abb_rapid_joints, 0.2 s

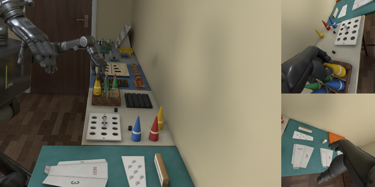R joints 143 63 -82 104 -86 108 -131, 400 -320 435, 0 0 -100, 99 -15 0, 96, tips 15 -12 123, 21 106 124, 4 106 125, -13 107 122, -28 104 102. L joints 143 105 -118 126 95 -70 -6, 363 377 164, 5 -2 -100, -86 50 -5, 12, tips 15 -32 125, 24 -58 126, 6 -60 125, -10 -43 56, -22 -42 51. Torso joints 212. Base. Camera 819 -1018 680, -12 92 -38, 98 17 10
T_ROB_R: MoveAbsJ [142.9,62.5,-81.6,104.0,-85.6,108.3,-131.2], vmax, fine, tool0;
T_ROB_R: g_MoveTo 96.0;
T_ROB_R: Set_thumb [15.0,-12.0,123.1];
T_ROB_R: Set_index [21.1,105.6,124.2];
T_ROB_R: Set_middle [4.0,106.3,125.3];
T_ROB_R: Set_ring [-12.5,106.7,121.6];
T_ROB_R: Set_little [-28.1,104.4,102.2];
T_ROB_L: MoveAbsJ [143.2,105.3,-118.3,126.1,95.0,-70.2,-6.4], vmax, fine, tool0;
T_ROB_L: g_MoveTo 11.6;
T_ROB_L: Set_thumb [14.6,-32.5,124.6];
T_ROB_L: Set_index [23.9,-58.0,125.9];
T_ROB_L: Set_middle [6.5,-60.1,124.9];
T_ROB_L: Set_ring [-9.9,-43.1,55.7];
T_ROB_L: Set_little [-21.9,-41.7,50.5];
Set_torso [212.2];
Set_base [0.0,0.0,0.0];

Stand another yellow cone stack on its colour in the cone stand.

T_ROB_L: MoveAbsJ [142.8,105.6,-118.6,126.2,94.6,-69.6,-6.7], vmax, fine, tool0;
T_ROB_L: g_MoveTo 0.0;
T_ROB_L: Set_thumb [16.6,-44.3,121.4];
T_ROB_L: Set_index [22.4,-51.0,123.6];
T_ROB_L: Set_middle [6.2,-55.2,122.9];
T_ROB_L: Set_ring [-10.0,-43.3,55.6];
T_ROB_L: Set_little [-21.5,-41.7,50.5];
